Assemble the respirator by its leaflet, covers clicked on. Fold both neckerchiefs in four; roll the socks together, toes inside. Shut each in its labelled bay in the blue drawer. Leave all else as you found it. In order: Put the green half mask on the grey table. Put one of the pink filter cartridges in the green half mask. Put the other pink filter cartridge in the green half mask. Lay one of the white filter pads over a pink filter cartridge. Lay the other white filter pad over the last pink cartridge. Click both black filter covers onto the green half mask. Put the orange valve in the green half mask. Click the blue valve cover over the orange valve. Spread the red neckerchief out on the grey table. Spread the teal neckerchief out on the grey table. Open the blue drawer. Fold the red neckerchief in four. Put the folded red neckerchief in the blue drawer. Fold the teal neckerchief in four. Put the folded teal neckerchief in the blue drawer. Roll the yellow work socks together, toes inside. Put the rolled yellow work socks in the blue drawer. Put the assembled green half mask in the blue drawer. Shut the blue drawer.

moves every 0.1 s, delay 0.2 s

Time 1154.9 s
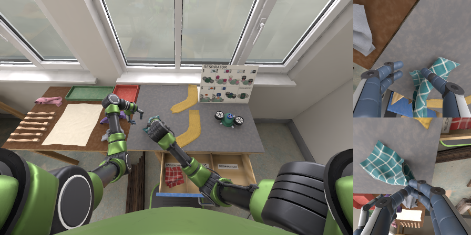C557 R461681342467594511499511401000t500496646i512502647m488502647e540656263 L430692372512599490583496556036t500527645i512474647m488473647e434650285 E500557

R502500498 L505503493502508502500
R502500498500500501500 L505503493502507502500
R502500498 L506503493502507502500
R502500498 L506503493502507502500
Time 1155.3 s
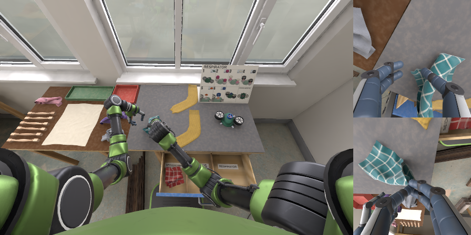C557 R461681341466594510499511401000t500496646i512502647m488502647e541656262 L432693370508599491588497548036t500527645i512474647m488473647e435651283 E500557

R502500498500500501500 L506503493502507502500
R502500497 L506502493502508503500
R503500497 L506502493502508503500
L506502492502508502500
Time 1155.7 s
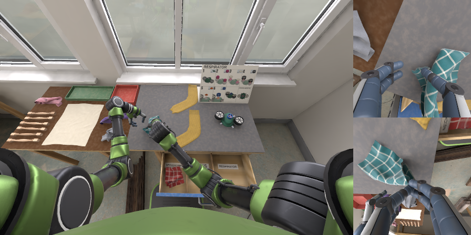C557 R461681341465593510499510401000t500496646i512502647m488502647e541656261 L433694368505600493591498541036t500527645i512474647m488473647e436652281 E500557

R502500498500499501500 L505503492502507502500
R502500498 L505503493502507502500
R502501498500500501500 L505503493502507502500
R502501498 L506503493502507502500
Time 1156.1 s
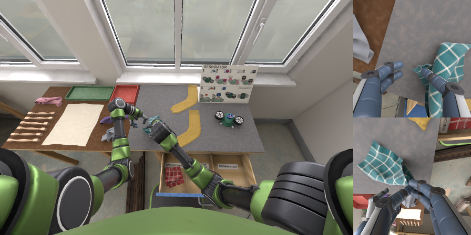C557 R462681340465593510499510401000t500496646i512502647m488502647e542656261 L435695365502600495595500532036t500527645i512474647m488473647e437653279 E500557

R502500498500500501500 L506503493502508502500
R502500497 L506504493502508503500
R502500497500500501500 L506505493501507503500
R502500497500500501500 L507510493501506502500
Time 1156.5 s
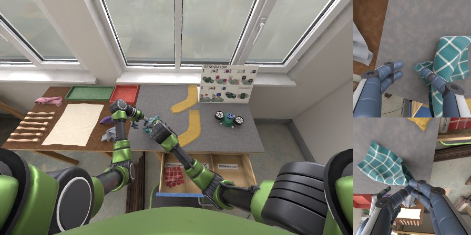C557 R462682340464593510499510401000t500496646i512502647m488502647e543657260 L436697363499600498597502523036t500527645i512474647m488473647e438654277 E500557

R502500498 L507515494501504501500
R502500498 L507518495
R502500498500500501500 L505517497
L504514498
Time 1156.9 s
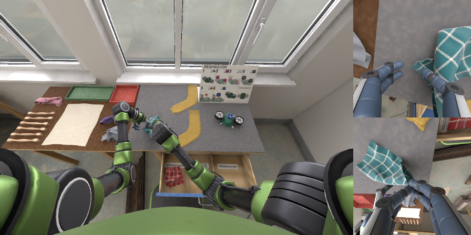C557 R463682339463592510499510401000t500496646i512502647m488502647e544657260 L438701361497600499598504517036t500527645i512474647m488473647e439655275 E500557

R501500498 L503510498
hold
L502502499
hold
